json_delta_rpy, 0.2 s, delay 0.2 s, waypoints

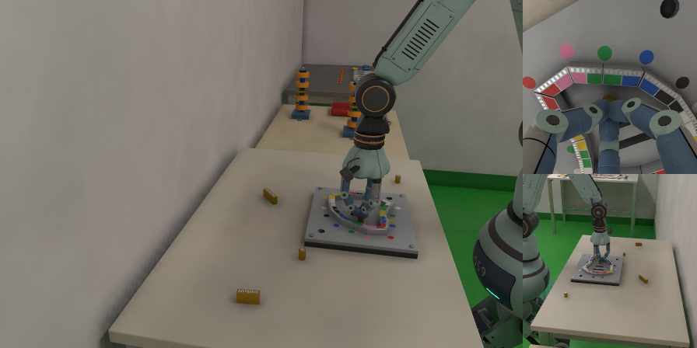R 317 -60 46, 1 0 -100, 33 -94 0, 0, tips 0 -7 147, 5 3 145, -6 2 145. Base. Camera 574 731 484, -5 -91 -40, -100 5 0

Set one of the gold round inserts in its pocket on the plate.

{"arm": {"position": {"x": 0.0, "y": 0.0, "z": 5.0}, "rotation": {"roll": 0.5, "pitch": -0.2, "yaw": 0.0}, "grip": 0.04, "thumb": {"thumb_x": 0.0, "thumb_y": 14.5, "thumb_z": -7.6}, "index": {"index_x": -16.5, "index_y": -9.0, "index_z": -10.5}, "middle": {"middle_x": 17.2, "middle_y": -8.8, "middle_z": -10.5}}, "base": {"forward": -0.6, "left": -0.1, "turn_left": 0.0}}
